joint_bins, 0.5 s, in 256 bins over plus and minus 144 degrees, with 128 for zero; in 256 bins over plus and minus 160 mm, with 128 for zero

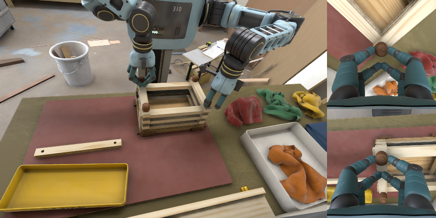R joints 145 33 -131 132 -57 61 163, 331 -116 163, 0 0 -100, 1 100 0, 20, tips 19 -18 131, 19 18 131, -19 6 126, -19 -6 126. L joints 99 40 -92 103 -83 92 -160, 460 128 162, 1 0 -100, -72 69 0, 20, tips 18 18 131, 19 -19 131, -19 -6 127, -19 6 127. Torso joints 662. Base. Camera 790 -162 551, -62 20 -76, 17 98 12

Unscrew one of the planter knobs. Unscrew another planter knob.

120 130 137 129 123 133 81 11 128 128 128 128 128 128 128 128 128 128 128 128 131 130 126 133 130 126 184 12 128 128 128 128 128 128 128 128 128 128 128 128 128 128 128 128
